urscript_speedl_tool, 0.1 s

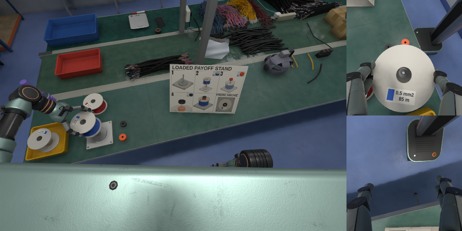R 254 699 78, 0 100 0, -100 0 2, 126, tips 0 -75 146, 12 74 147, -12 74 147. L -433 657 291, 48 88 -6, -12 0 -99, 105, tips 0 63 146, 12 -60 147, -12 -57 146. Base. Camera 842, 0 89 45, 100 0 0

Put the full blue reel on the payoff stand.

speedl(in_tool([0.000, 0.000, 0.000, 0.00, 0.00, 0.00]), a=5) # right
rq_move(0) # right
set_thumb([0.000, 0.000, 0.000]) # right
set_index([0.000, 0.000, 0.000]) # right
set_middle([0.000, 0.000, 0.000]) # right
speedl(in_tool([-0.070, 0.002, 0.127, 0.00, 0.00, 0.00]), a=5) # left
rq_move(74) # left
set_thumb([0.000, 0.000, 0.000]) # left
set_index([0.000, 0.000, 0.000]) # left
set_middle([0.000, 0.000, 0.000]) # left
set_base([0.000, 0.000, 0.00])
